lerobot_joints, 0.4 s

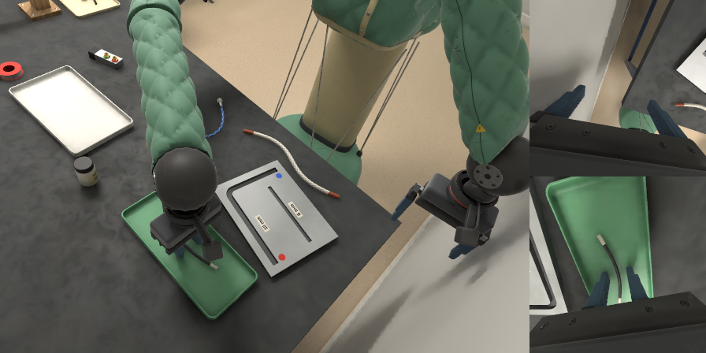R joints 78 8 -84 61 78 -88 -30, 942 101 20, 0 0 -100, 99 -13 0, 31. L joints 125 -18 139 115 68 46 107, 667 441 97, 0 0 -100, 0 -100 0, 110. Torso joints 618. Camera 1151 307 639, -56 -25 -79, -58 80 16
{"right_j1.pos": 78.5, "right_j2.pos": 7.5, "right_j3.pos": -84.2, "right_j4.pos": 60.9, "right_j5.pos": 77.7, "right_j6.pos": -87.7, "right_j7.pos": -29.8, "right_grip.pos": 28, "left_j1.pos": 125.5, "left_j2.pos": -18.3, "left_j3.pos": 139.5, "left_j4.pos": 115.4, "left_j5.pos": 67.7, "left_j6.pos": 46.2, "left_j7.pos": 106.9, "left_grip.pos": 100, "t1.pos": 617.7}

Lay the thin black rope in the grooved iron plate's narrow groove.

{"right_j1.pos": 78.4, "right_j2.pos": 7.5, "right_j3.pos": -84.2, "right_j4.pos": 60.7, "right_j5.pos": 77.6, "right_j6.pos": -87.6, "right_j7.pos": -29.9, "right_grip.pos": 0, "left_j1.pos": 125.5, "left_j2.pos": -18.3, "left_j3.pos": 139.5, "left_j4.pos": 115.4, "left_j5.pos": 67.7, "left_j6.pos": 46.2, "left_j7.pos": 107.0, "left_grip.pos": 100, "t1.pos": 617.7}
